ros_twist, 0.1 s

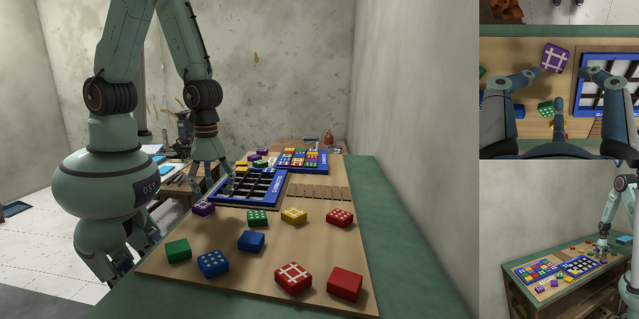R 327 -91 79, 0 1 -100, 51 86 1, 65, tips 0 -41 146, 36 21 147, -35 20 146. Base. Camera 600 -721 366, -27 92 -29, 96 27 -5

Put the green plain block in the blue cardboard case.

twist: {linear: {x: -0.001, y: -0.241, z: 0.001}, angular: {x: 0.01, y: -0.03, z: -0.41}}
gripper: {position: 0.066}
thumb: {thumb_x: 0.000, thumb_y: 0.000, thumb_z: 0.000}
index: {index_x: 0.000, index_y: 0.000, index_z: 0.000}
middle: {middle_x: 0.000, middle_y: 0.000, middle_z: 0.000}
cmd_vel: {linear: {x: 0.000, y: 0.000}, angular: {z: 0.00}}
